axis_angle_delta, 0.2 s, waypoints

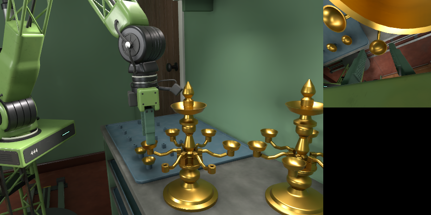R 720 -226 925, 1 -1 -100, 45 -89 1, 58. Base. Camera 921 -816 1170, -26 93 -25, 97 25 -5

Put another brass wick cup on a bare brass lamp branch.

position: -1.1 2.2 1.7; rotation: 0.00 0.00 1.00 2.8; gripper: 5.7
base: 0.0 0.0 0.0
